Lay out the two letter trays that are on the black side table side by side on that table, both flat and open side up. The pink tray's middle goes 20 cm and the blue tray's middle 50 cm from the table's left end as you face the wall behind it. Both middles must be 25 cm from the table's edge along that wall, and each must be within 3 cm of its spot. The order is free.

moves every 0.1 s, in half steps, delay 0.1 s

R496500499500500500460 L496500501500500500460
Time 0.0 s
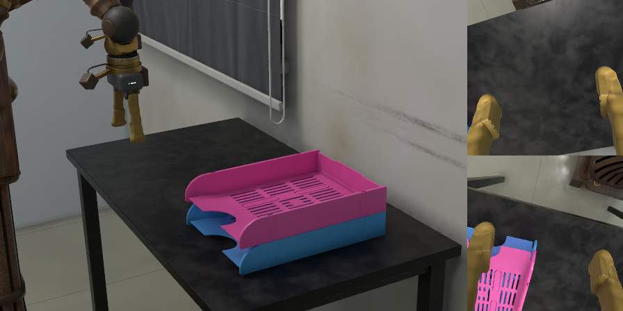C521 R441630623499600500456499590100e387529655 L429632713500600500456500590100e373568764

R508500494501500498460 L497504495496494499460
R524504488501500498460 L499512487488484497460
R554512477503500495460 L502518484481474495460
R582520466504500491477 L503522482477468494460
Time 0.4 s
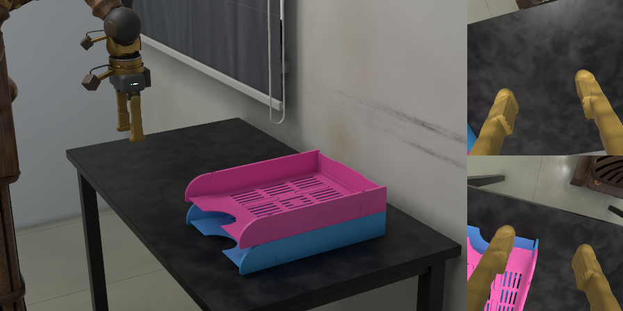C521 R443630622499600500456499590053e388529654 L429633712501600497452503588053e373568765

R607524456506500487500 L503522480474464495460
R621528451508500484500 L503520480472462495470
R627530449509500482500e608562438 L503520482472462495500
R630530448510500480500e604568435 L502520484472462495500
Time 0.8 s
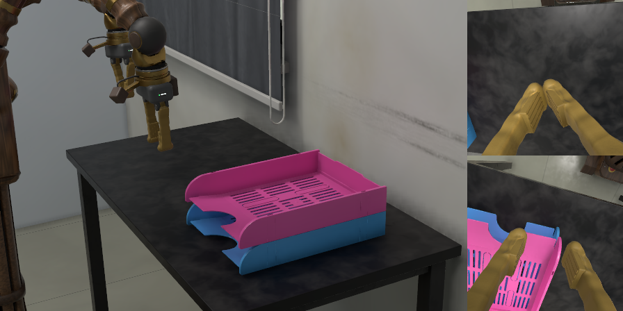C521 R460634616505600504456499590040e399533645 L430636709506598484436516575000e372571770

R632530446510500478500e600576435 L502518484473464493500
R632530446510500478500 L502516484473464493500
R632530446511500476500 L502516484473464493500
R632530446511500476500 L502516484472462495500
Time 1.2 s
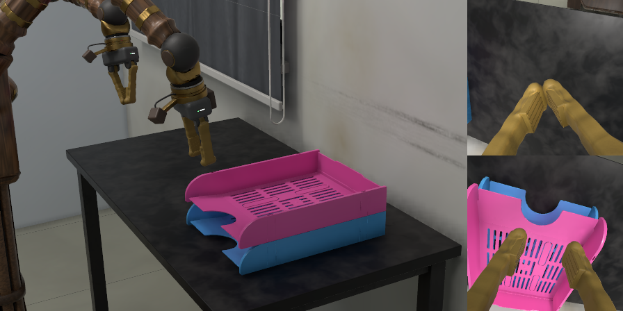C521 R481640608515598510456498590040e412541633 L431640707514595471423529558000e370574775

R632532446510500478500 L502516484472462495500
R630534448510500478500 L502518484472462495500
R625538448510500480500 L504520485473462493500
R617544450509502482500 L504520485473464493500
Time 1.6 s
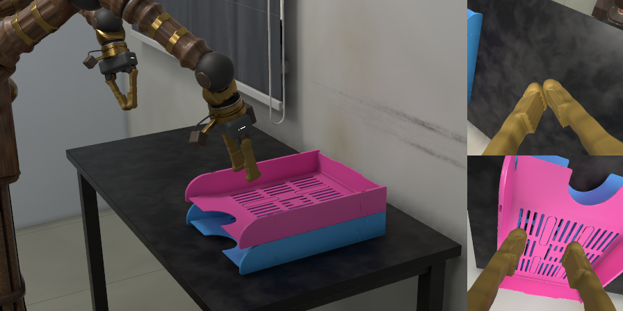C521 R503645600525596515455498589040e423554620 L432643705524589461415538536000e368576780

R594546459507502483500 L503520482473464493500
R564546469506502487500 L503522480474466495500
R536534483 L500518484478472496500
R515520491 L497510489
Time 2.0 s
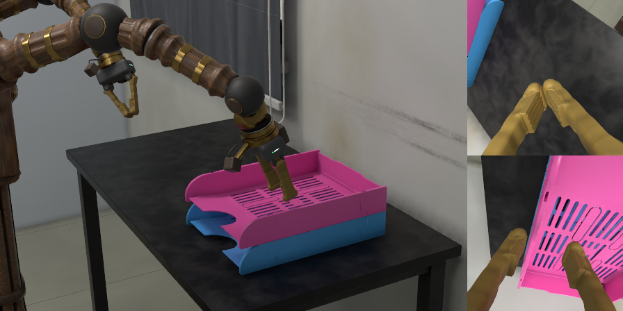C521 R518653593532593518455498589040e431573611 L433646702535582455411545513000e367577782

hold
hold
L495500497
hold
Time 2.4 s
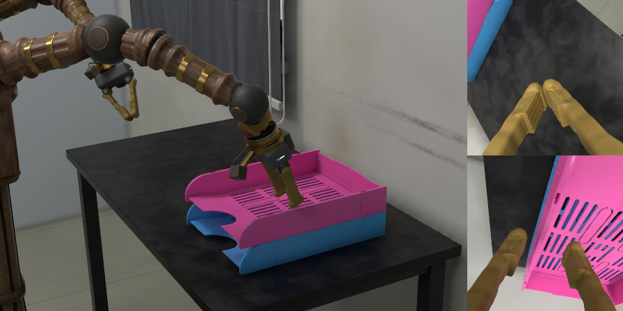C521 R520655592534592519456498590040e432578609 L433647701538580453411545506000e367577783

hold
hold
hold
R491494502 L493498496
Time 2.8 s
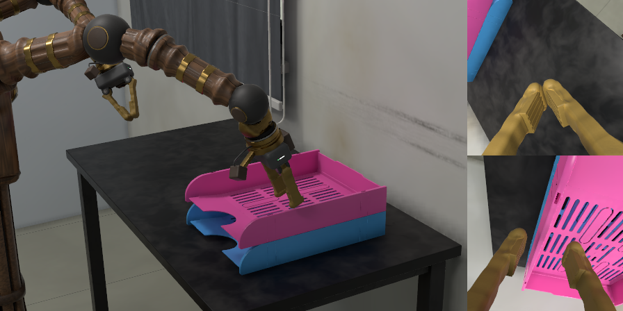C521 R520655592534592519456498590040e432578609 L433647701538580453411545506000e367577783

hold
hold
hold
hold
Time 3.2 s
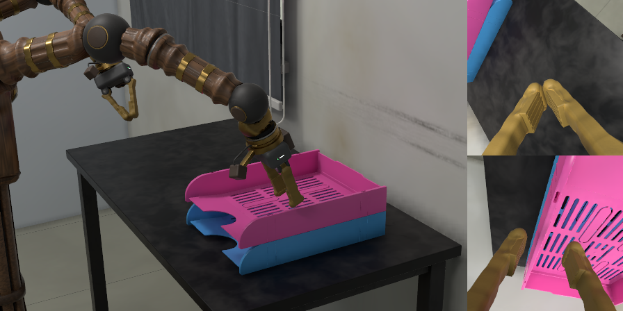C521 R520655593534592519456498590040e432577610 L433647701538580453411545506000e367577783

R494516500 L497504495494490498500
R498536501 L498510491486480496500
R498560501 L497516487479470494500
R496574501 L500520484474464495500
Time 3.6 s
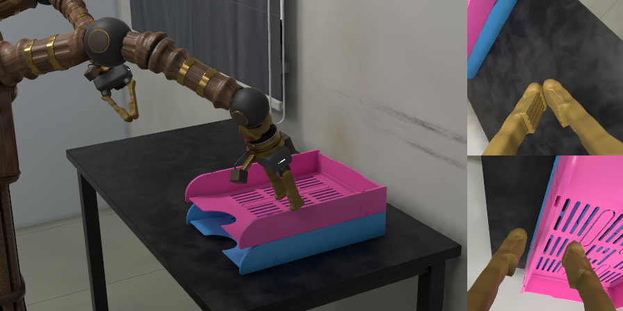C521 R520657593534592519456498590040e433579609 L433648701540578453411546501000e367577783

R491570502 L500520484472462495500
R489556501 L500520484470460494500
R489534501 L502516486471462492500
L501514488475466493500
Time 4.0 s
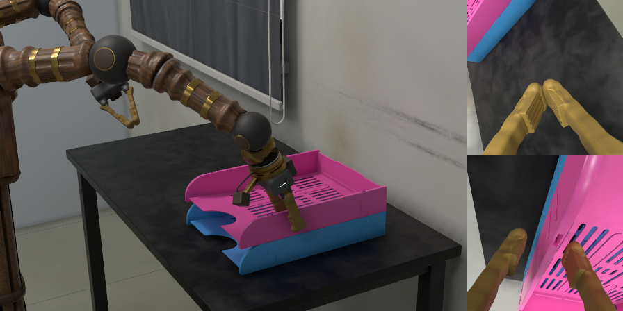C521 R521669593534592519455498590040e434587609 L434651698554569451416547474000e367585785

L500508492483476495500
L500504494490486497500
hold
hold
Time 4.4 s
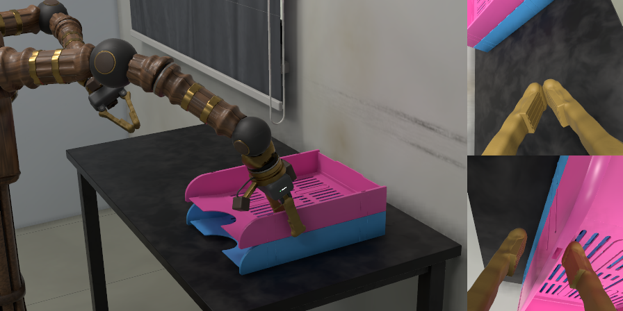C521 R521670593534592519456498590040e435589609 L435652697561563453421545459000e367598788

hold
hold
R490496499500500500460 L494512492494492498500
L495522486488484497500
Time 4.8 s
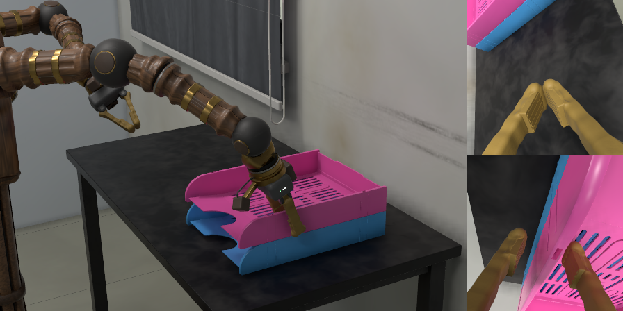C521 R521670593534592519456498590040e435589609 L435652697562563453422546458000e367599788

L495530480483476495500
R489496503 L497532481479470494500
R486496515 L497532481477466494500
R480496530e508506531 L498530483475466493500
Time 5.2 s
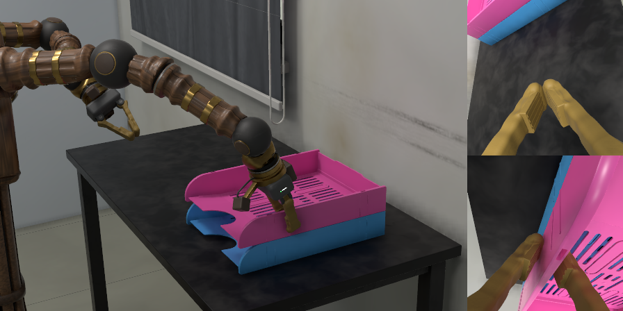C521 R521671593533592519455498590006e435589608 L435657695569557456429542444000e367610787

R473494557502498501500e508488548 L498528483475466493500
R464496581504496501500e507476558 L500528485475464493500
R456496602508496502500e506470564 L500526485475464493500
R452496611510496503500 L500526485475464493500
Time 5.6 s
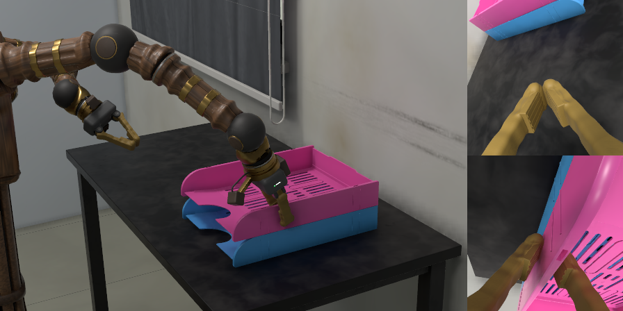C521 R518671602533592520455497589006e435583613 L436662693578549462442536426000e365627783

R450496617509496504500 L499526487475466493500
R449496621511494505500 L501528488475466493500
R449496621511494505500 L501528490475466493500
R449496621511494505500 L503528488475466493500
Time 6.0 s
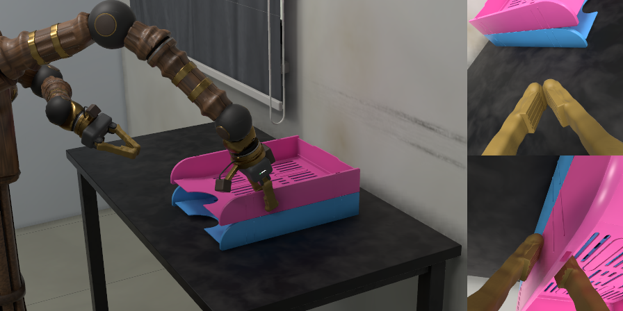C521 R511671621531592525453492588006e433573621 L436666691586542472459526413000e361641776

R449496621511494505500e500496568 L503530488475466493500e473570447
R449496621511496505500 L504530491475464493500
R452496611509496504500 L504532491475466493500
R457496600507496504500 L506532491477466494500
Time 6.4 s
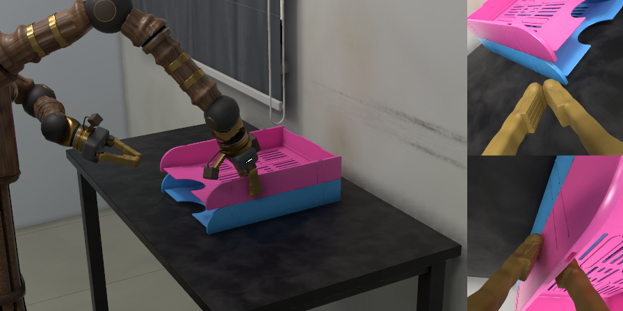C521 R503671641528591531451486586006e431567629 L437671689592536483477514404000e357653768

R464496580505496503500 L510534494479468494500
R472496559 L512532495481472495500
R483498535 L509524496486480496500
R490498516504500501500
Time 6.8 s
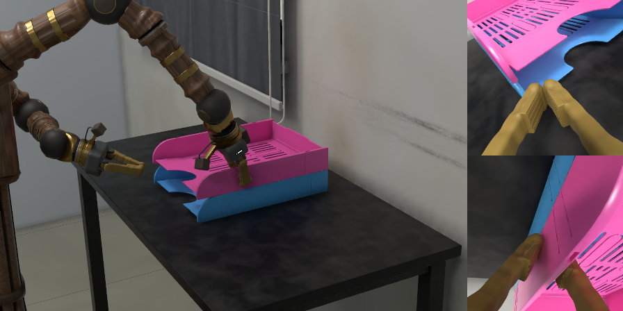C521 R499671653526591533450484585006e429564635 L439677688595532495494503400000e353660759

L499504498496496499500
hold
hold
hold
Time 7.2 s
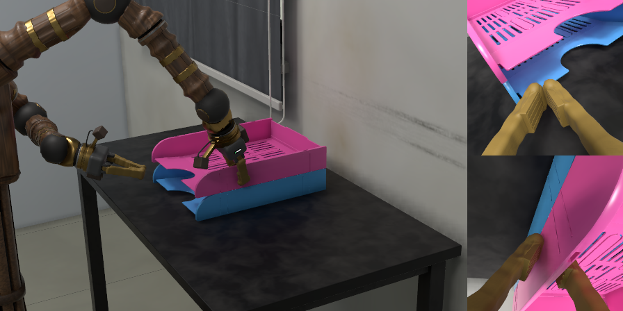C521 R498671655526591534450483585006e429563635 L440678688595531497497500400000e353662756

hold
L498498499
L500498500
R495496495
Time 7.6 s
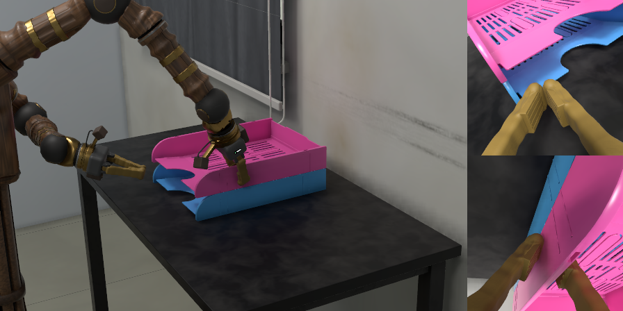C521 R498671655526590534450483585006e429563635 L440678688595531497497500400000e352662756

L500498500
hold
L498498499
hold
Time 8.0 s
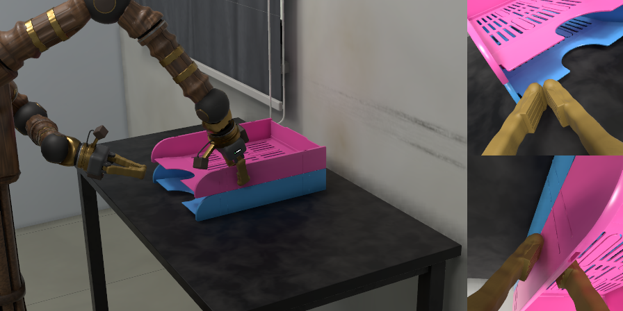C521 R498671655526590534450483585006e429563635 L440678688595531497497500400000e353662756

hold
L511502499
L528504497500498500500
L553510495
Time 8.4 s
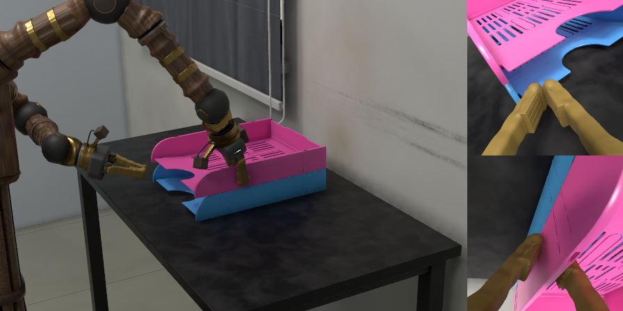C521 R498671654526590534450483585006e429563635 L441678688595531497497500400000e353662756

L570514494
L574514495
L565514497
L546516498
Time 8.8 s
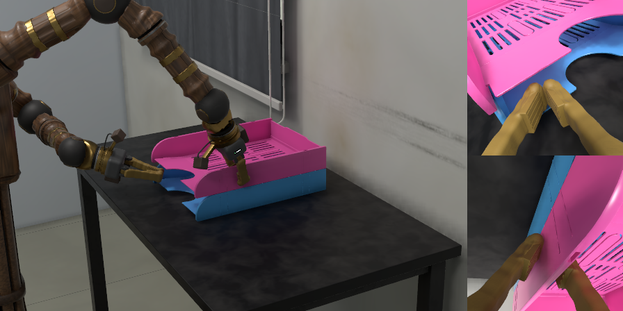C521 R498671654526590534450483585006e429563635 L452680688595531498498500400000e357659752

L528518497
R497492497503500503500 L513516499
R499486498502500509500
R499474498500500515500
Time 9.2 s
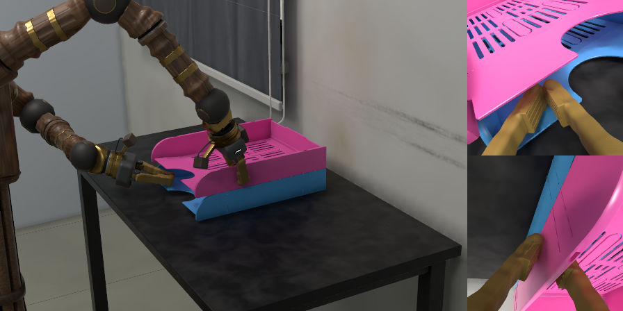C521 R498670654525591534450482585006e429563635 L457683688595531498498500400000e359658749

R501464498497502518500
R504454499492502521500
R506446502488502522500 L494504500
R505444505484500521500 L484490500
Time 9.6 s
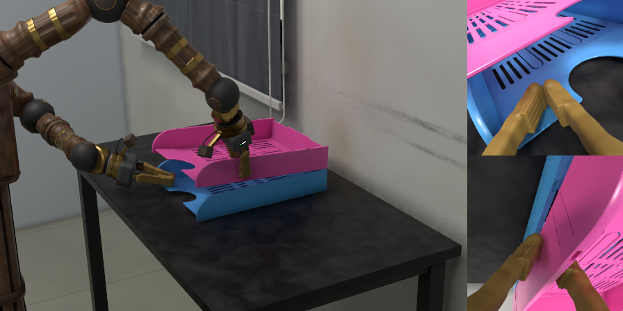C521 R499665654516593532452479585007e429564640 L457683687595531497497500400000e360658749

R505446505485500519500 L465478501
R501456502489500510500 L430466500e480512528
R494464498498500499500 L398462502e465522538
R489476495506500487500 L373460502
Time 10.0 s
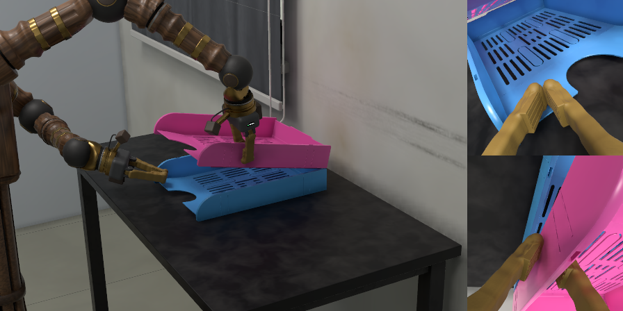C521 R500658655507597525454481587007e428565647 L453681688595532497497500400000e358659751

R487482494511500482500 L365462501
R489490495510500484500 L382466502
L406474502
R494496498505500495500 L442482501
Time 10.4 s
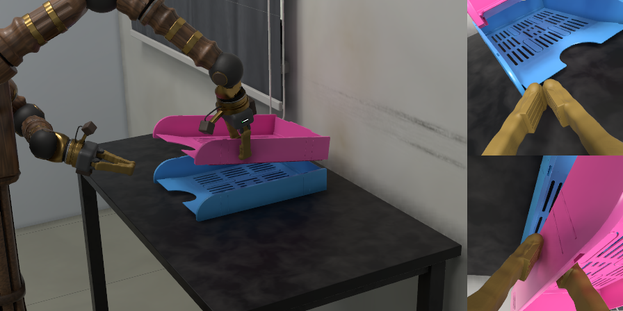C521 R499656655514595528452482586007e425559645 L432674688595532497497499400000e350663757

L469490500
L486496498
hold
hold
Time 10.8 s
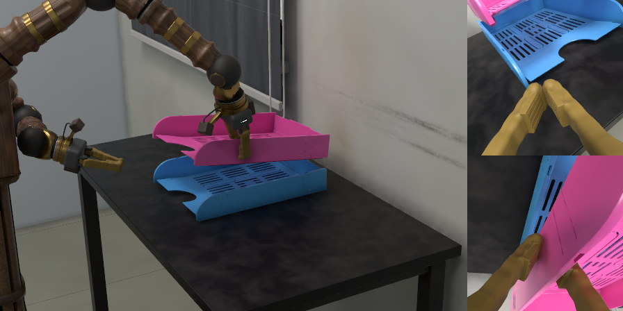C521 R499656655515595529452482586007e425558644 L426673688595532497497500400000e348664759

hold
hold
hold
hold
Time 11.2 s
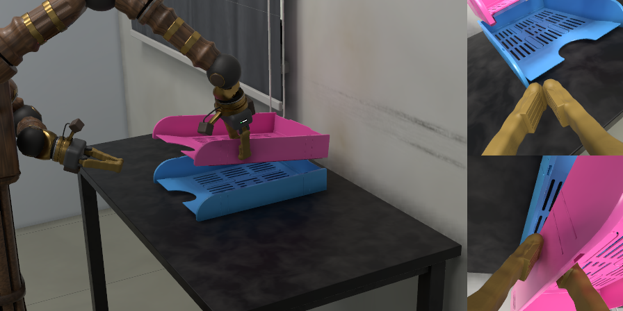C521 R499656655516595529452482586007e425558644 L426673688595532498498500400000e348664759

L497500497
hold
hold
R488498513504500499500e512530524
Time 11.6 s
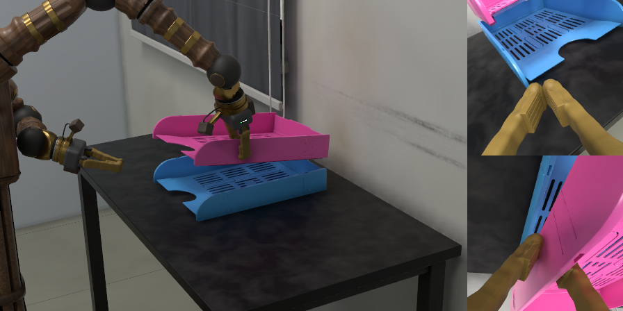C521 R499656655516595529452482586007e425558644 L426673688595532498498500400000e348665759

R479498534505500497500e505522535
R462500564506500493500e493510548
R449500590504498491500e484502552
R440500610507498489500e477496556
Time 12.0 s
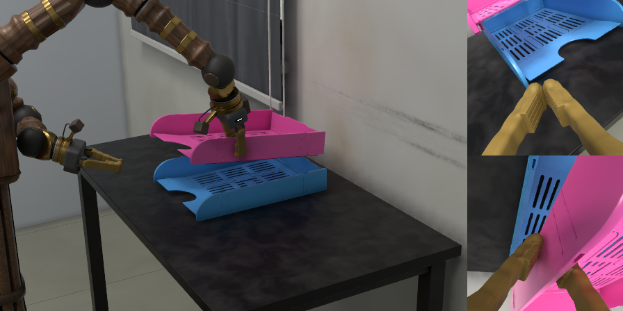C521 R496656661517594530452482586007e423557647 L426673688595532498498500400000e348664758

R435500619507498489500e476498558
R434500625509498488500e476500558
R431504627509498490500e478506560
R431506627e478516567
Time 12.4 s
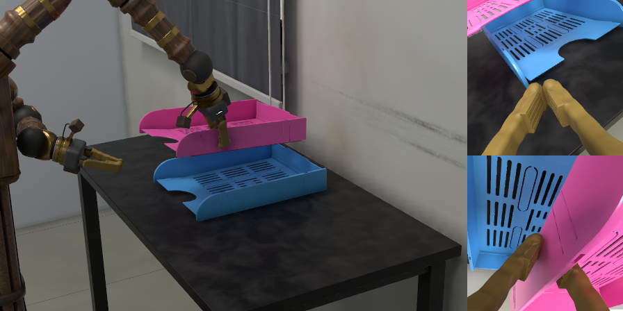C521 R487657680523592533450483585007e417552655 L426673688595532498498500400000e348665758

R430512624505498495500e478526577
R430520624e476536583
R430528622e477546587
R432544616e490558578
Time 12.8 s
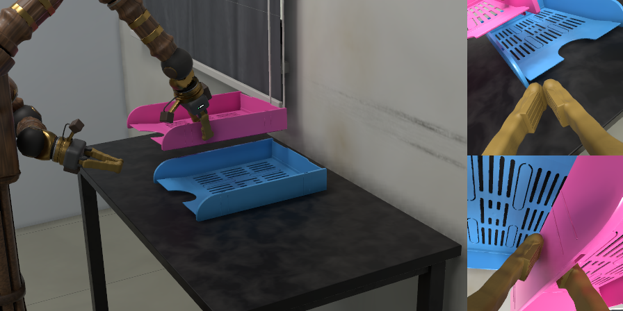C521 R477659701525591534449483584007e411551665 L426673688595532498498500400000e348664758

R438558610e502570569
R446580593e518586558
R456594573e528598549
R467594545e536598534
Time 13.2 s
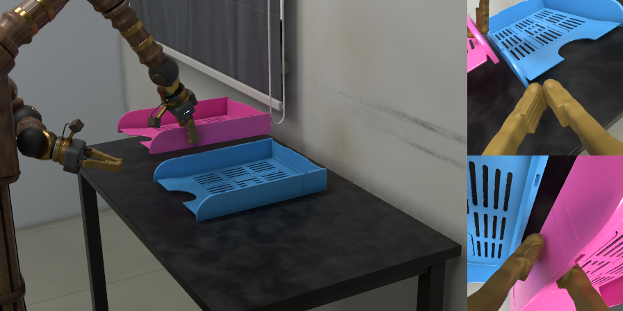C521 R468669718525591534449483584007e408557675 L426673688595532498498500400000e348665758

R480582522e538588520
R488562505e534574511
R492546498502502501500e527562509
Re512550518
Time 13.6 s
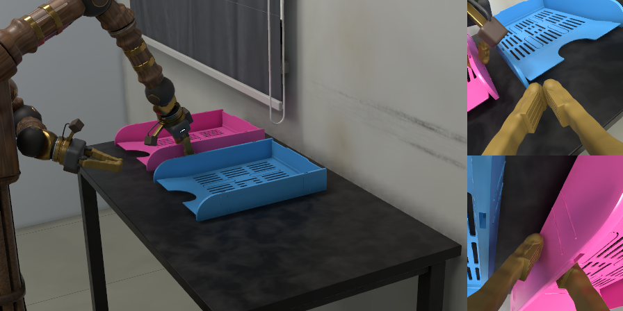C521 R465681723525590535449482584007e414567676 L426673688595532498498500400000e348665759

R494516492
hold
hold
hold
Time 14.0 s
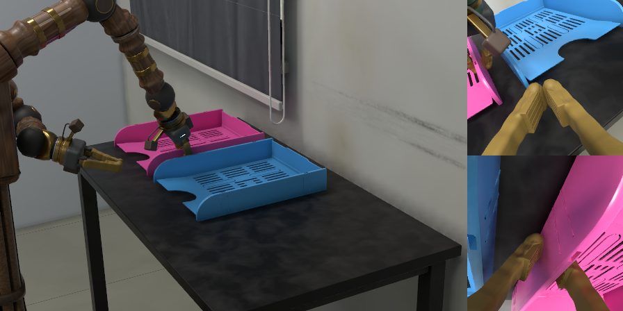C521 R465684723525590534449482584007e416570675 L426673688595532498498500400000e348664759

R496502493498500499515 L498498499500500500522
R496498493
R496486493
R498468493
R498442493
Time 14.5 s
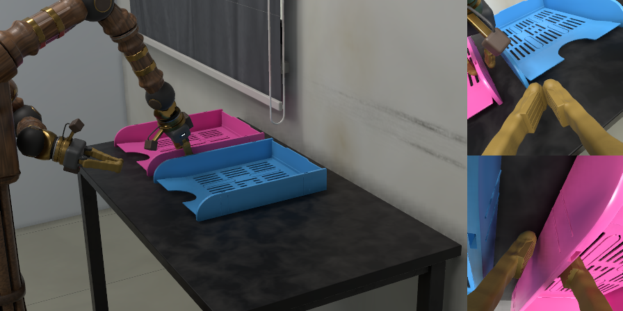C521 R465684723525591534449483584022e415569677 L426673688595532498498499400000e348664759

R495416495502500499500e462468519
R489396493e459450506
R481386487e457442499
R462392478e452438493
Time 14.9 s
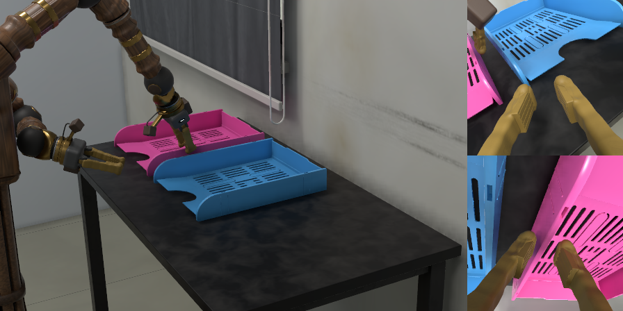C521 R464673723525590534449482584022e409561677 L426673688595532498498499400022e348665759

R449406472e451442491
R448428472e460456494 L497500497
R455450476e471474499
R469470484e488494507
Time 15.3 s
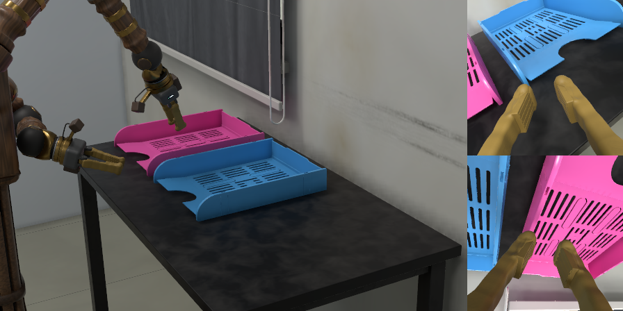C521 R458657720526590535449482584022e400547672 L426673688595532498498499400022e348665759

Re498510514
hold
hold
hold
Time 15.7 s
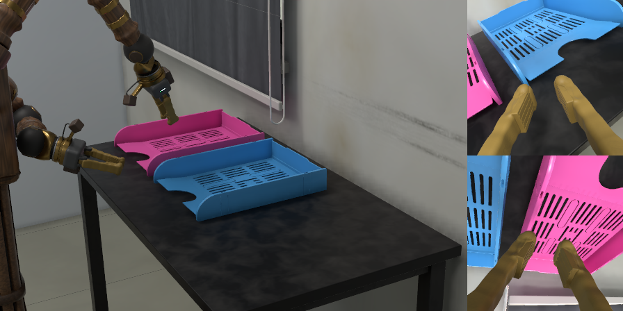C521 R455653718526590535449482584022e397543671 L426673688595532498498500400022e348664758

hold
hold
hold
hold
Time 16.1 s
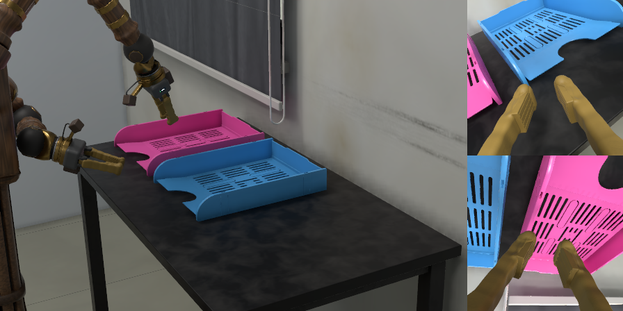C521 R455653718525590535449482584022e397543671 L426673688595532498498499400022e348664758

hold
hold
hold
hold
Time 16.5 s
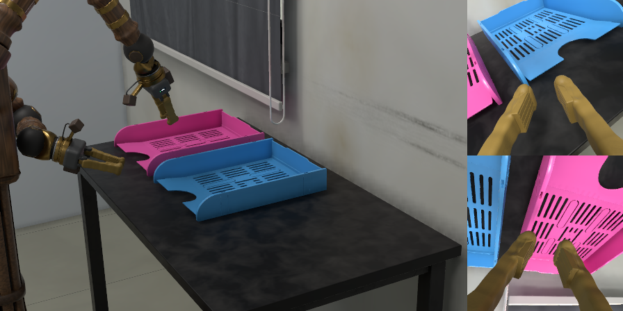C521 R455653718525590535449482584022e397543671 L426673688595532498498499400022e348664758

done
